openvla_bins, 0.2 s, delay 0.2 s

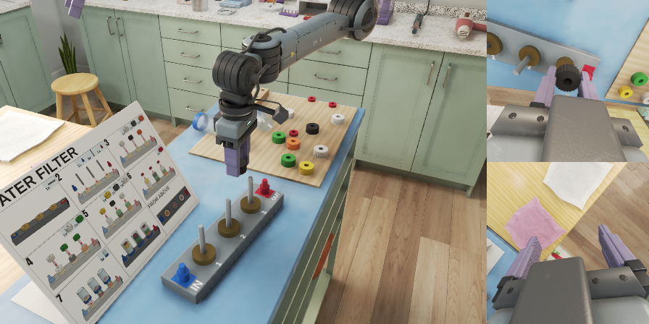R -467 -423 1097, -43 83 35, -42 -53 74, 94. L -12 5 855, 1 81 58, 42 -53 73, 37. Base. Camera 638, -1 -82 -58

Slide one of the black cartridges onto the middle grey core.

128 128 128 128 128 128 255 122 143 107 128 128 128 74 128 128 128
